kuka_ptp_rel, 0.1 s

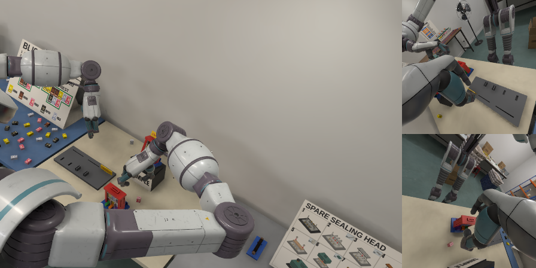R joints 83 45 -86 105 114 -80 -98, 520 -94 179, 5 13 -99, -87 49 2, 31, tips 24 22 135, 24 94 137, 9 54 93. L joints 84 50 -83 89 120 -84 -93, 608 226 187, -5 -4 -100, 59 81 -6, 12, tips 21 -35 153, 23 -81 155, 9 -55 92. Torso joints 548. Base. Camera -224 -643 1274, 69 30 -66, 53 -83 17

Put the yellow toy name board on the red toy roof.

R: PTP_REL {A1 0.77, A2 2.94, A3 0.75, A4 0.48, A5 0.67, A6 1.80, A7 4.26}
R: GRIP(31.4)
L: PTP_REL {A1 -0.57, A2 -3.59, A3 -1.21, A4 -2.30, A5 -1.31, A6 -2.69, A7 -4.87}
